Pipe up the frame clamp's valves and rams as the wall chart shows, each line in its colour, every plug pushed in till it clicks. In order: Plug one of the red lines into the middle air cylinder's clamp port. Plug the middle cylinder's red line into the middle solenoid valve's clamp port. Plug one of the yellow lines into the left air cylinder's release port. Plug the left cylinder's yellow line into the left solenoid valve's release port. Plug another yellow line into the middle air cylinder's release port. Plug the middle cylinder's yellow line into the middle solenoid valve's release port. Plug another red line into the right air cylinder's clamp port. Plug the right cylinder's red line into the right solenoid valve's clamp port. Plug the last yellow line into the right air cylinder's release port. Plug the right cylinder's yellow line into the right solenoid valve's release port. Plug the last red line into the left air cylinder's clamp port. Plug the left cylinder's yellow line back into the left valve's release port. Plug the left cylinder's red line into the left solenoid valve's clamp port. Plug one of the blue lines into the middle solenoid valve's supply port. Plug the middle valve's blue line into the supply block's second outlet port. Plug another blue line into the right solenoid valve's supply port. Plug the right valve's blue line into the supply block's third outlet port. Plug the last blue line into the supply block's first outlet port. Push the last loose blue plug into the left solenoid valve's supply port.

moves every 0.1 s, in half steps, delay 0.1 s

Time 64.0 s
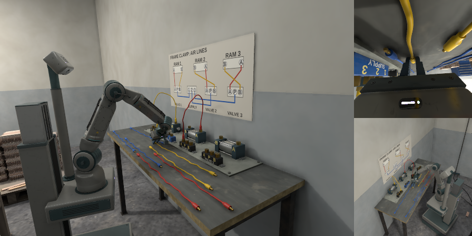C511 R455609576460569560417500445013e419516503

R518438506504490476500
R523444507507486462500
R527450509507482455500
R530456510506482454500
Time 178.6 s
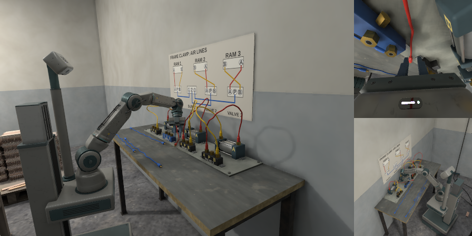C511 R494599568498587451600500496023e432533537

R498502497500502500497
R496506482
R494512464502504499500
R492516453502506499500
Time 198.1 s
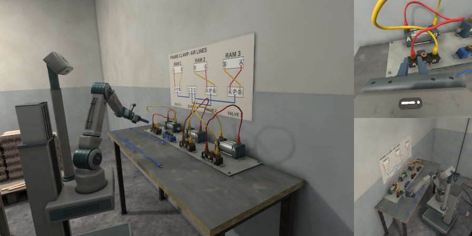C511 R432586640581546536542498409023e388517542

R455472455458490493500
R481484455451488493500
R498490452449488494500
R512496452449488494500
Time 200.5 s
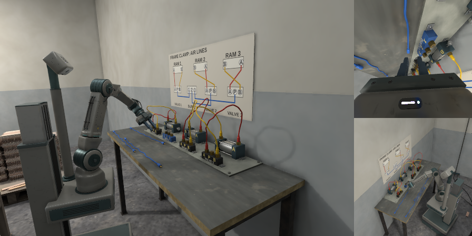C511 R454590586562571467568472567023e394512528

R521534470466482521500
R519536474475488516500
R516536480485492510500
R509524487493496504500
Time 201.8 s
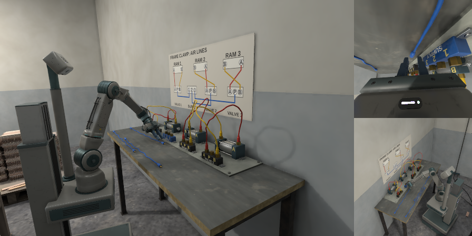C511 R466604574557570457561499580023e403516531

R514524489
R508518495
R503512498
R500510500
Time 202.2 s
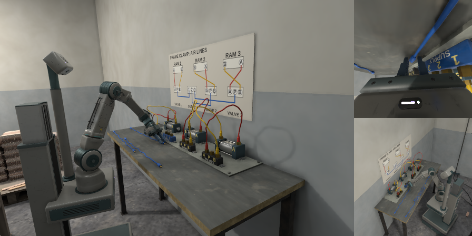C511 R470609571557570458560499580023e405517531

R500508500
hold
R500508500501500502500
hold
R500508500501500502476
hold
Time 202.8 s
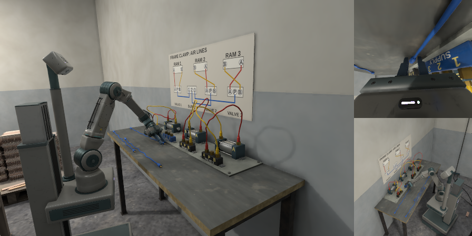C511 R470610571557570457560499580023e406517532

hold
hold
hold
hold
R506480499506502499500
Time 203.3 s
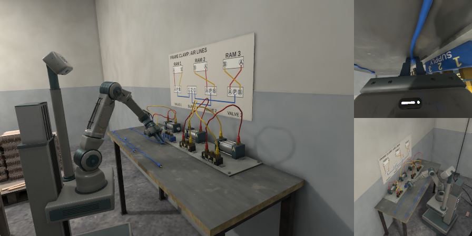C511 R470610571557570457561500580013e405517532

R510452494511504495500
R511438488522512491500
R511446488534518486500
R514454489539522483500
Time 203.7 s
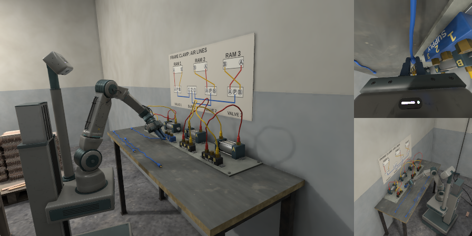C511 R472600570558572462565487575013e402514526

R517458485542524483500
R520462483544524484500
R521464480544524487500
R521468477543526490500
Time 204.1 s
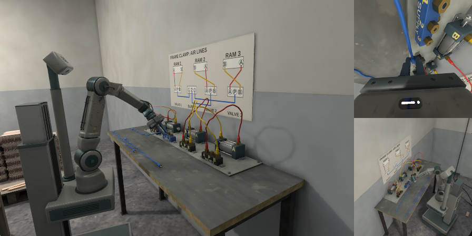C511 R476592566561575475573458553013e394510517

R523470476543526490500
R524474473544526491500
R525476472545526493500
R529478470545526493500
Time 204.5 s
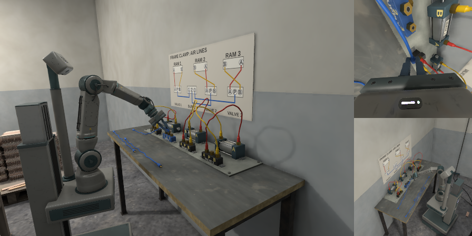C511 R481586561563577488577440521013e388507509

R529480470545526496500
R527484471544526498500
R528486469544526498500
R529488468545524500500
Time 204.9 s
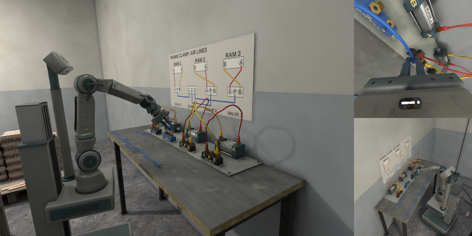C511 R487582555564577501576437485013e384506504

R530488469544524503500
R530490469544526503500
R529490470544526506500
R529492470545526507500
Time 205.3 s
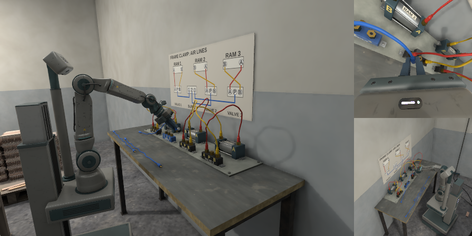C511 R493579548564576515571450451013e382506501

R531494471544526510500
R534496472544524510500
R535498473544524510500
R536504478541524512500
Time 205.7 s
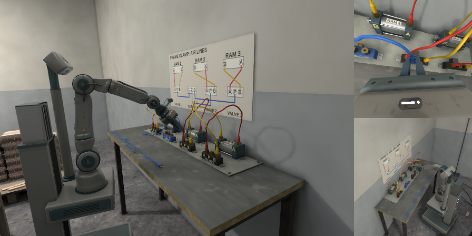C511 R501578542562573527562475425013e384506500

R535512485536520513500
R535522495527514509500
R528528504518510506500
R515520505
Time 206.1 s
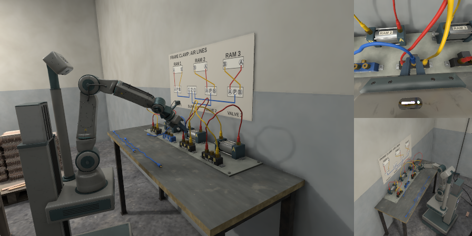C511 R508581539561571536552499415013e391507502

R504508502503502501500
hold
hold
hold
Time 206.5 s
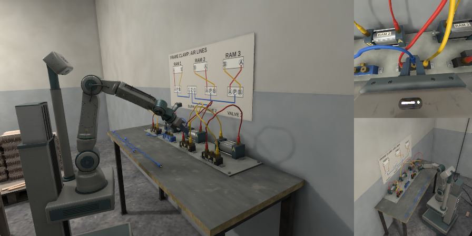C511 R509583539561571536551501414013e393508503

hold
hold
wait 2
R500502500
R497512499
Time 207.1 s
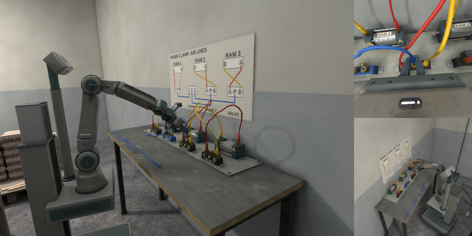C511 R509583539561571536551501414013e393508503

R494522499
R494526499
R497524499
R502518499
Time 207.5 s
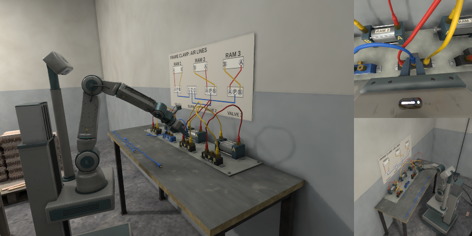C511 R508588539561571536551501414013e394508503

R503512501
R501510502
R501510502
hold
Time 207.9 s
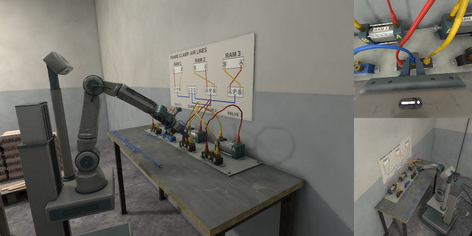C511 R509590539561570536551501414013e396508503

R497506499
hold
hold
R497510499
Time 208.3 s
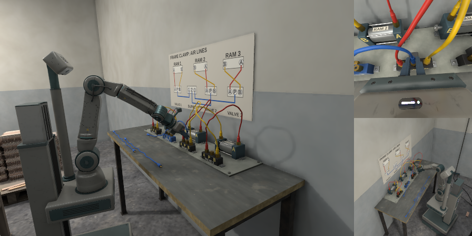C511 R509591539561570536550501414013e396508504

R497518499
R497524499
R497524499
R497524499
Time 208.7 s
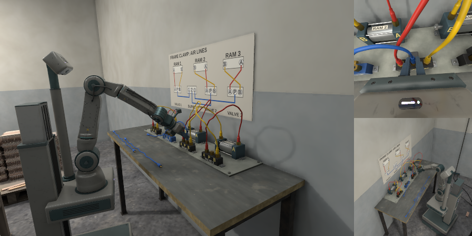C511 R509592539562569537550501414013e397508504

R497522499499498506500
R497510499
R497502499
R497496499
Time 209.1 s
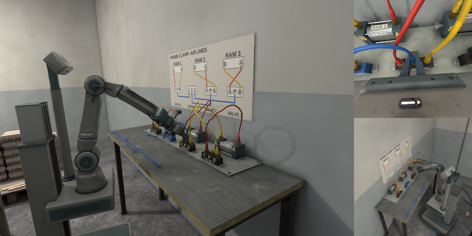C511 R509593539561570537551501414013e397508503

R497492499
hold
hold
hold
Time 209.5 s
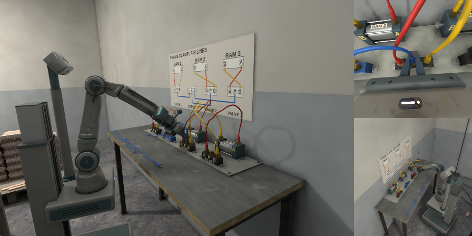C511 R509593539560571537551501414013e397508504

R500498500
hold
hold
hold
R500500500
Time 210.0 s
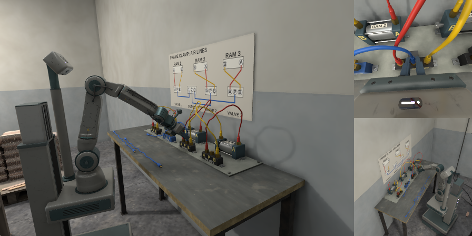C511 R509593539560571537551501414013e397508504

hold
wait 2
R500500500500500500510
hold
hold
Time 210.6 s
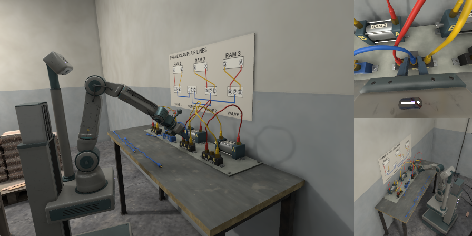C511 R509593539560571537551501414023e397508504

R485490491
R461474479
R441468481506504506500
R427476493513508513500
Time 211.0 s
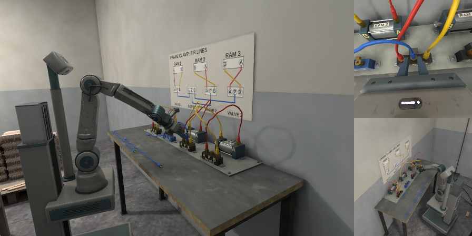C511 R503589537560571537551502414023e393507502

R432488516521514522500
R443498538527518528500
R457508553527520532500
R460510556527520535500
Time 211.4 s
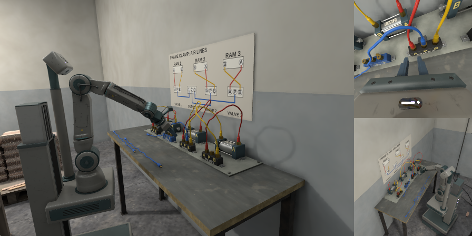C511 R490587542553574543538524411023e381506499

R461508558527522535500
R462508557525522536500
R463508558523522537500
R465508557522522536500
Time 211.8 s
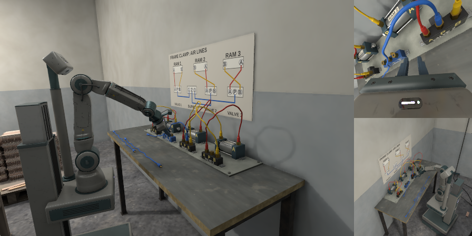C511 R481589554540577549514548413023e382506500

R463508558521522537500
R462508557519522538500
R462508557517522539500
R462506557517522539500
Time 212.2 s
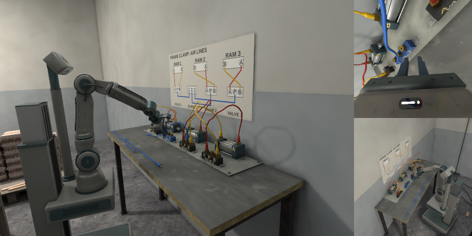C511 R473591566527579555484560422023e384506502

R463506558515522540500
R462508557514522541500
R462508557512522542500
R462506557509522541500
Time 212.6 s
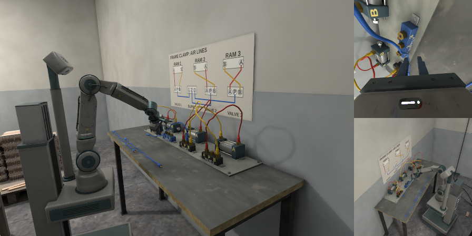C511 R465593579513579560454558433023e388507504

R464508556509522541500
R464508556508522542500
R464508556505522542500
R462508557503520543500
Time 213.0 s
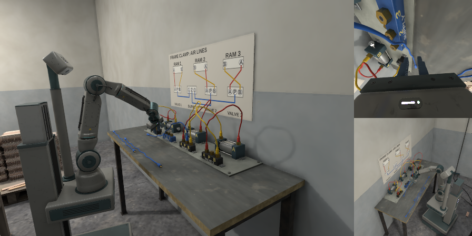C511 R457594591498577564427543447023e393508508

R462508557503520543500
R464508556502520544500
R463510554499518540500
R464510556499518536500
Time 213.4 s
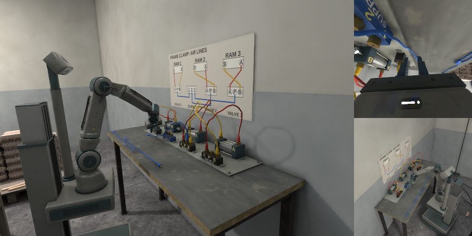C511 R449596603484574566410516459023e399510514

R465512553499512529500
R470512547499506517500
R481510531500504507500
R491502513
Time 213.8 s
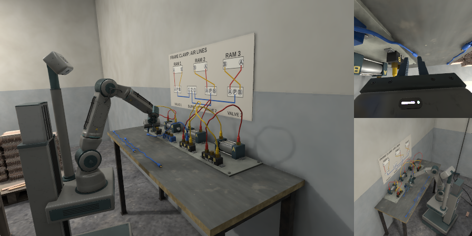C511 R442599614476571566406499467023e403512519

hold
hold
R499502503500500500503
R493506519
